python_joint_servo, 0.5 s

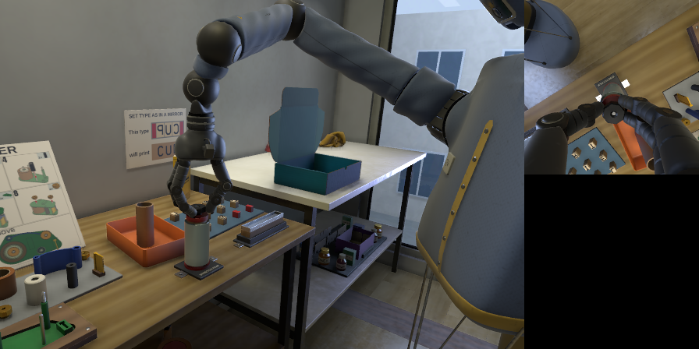R joints 120 20 -112 109 -70 23 151, 694 4 158, 0 0 -100, 89 46 0, 26, tips 0 -24 176, 15 20 177, -15 30 178. Torso joints 477. Camera 460 764 438, 12 -96 -25, -99 -13 5
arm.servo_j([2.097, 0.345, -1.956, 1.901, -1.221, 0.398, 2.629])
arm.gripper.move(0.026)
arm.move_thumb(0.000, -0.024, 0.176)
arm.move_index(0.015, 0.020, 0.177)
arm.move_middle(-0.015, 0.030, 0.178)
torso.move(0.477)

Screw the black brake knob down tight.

arm.servo_j([2.096, 0.348, -1.958, 1.896, -1.228, 0.400, 2.647])
arm.gripper.move(0.061)
arm.move_thumb(0.000, -0.042, 0.177)
arm.move_index(0.015, 0.045, 0.177)
arm.move_middle(-0.015, 0.043, 0.179)
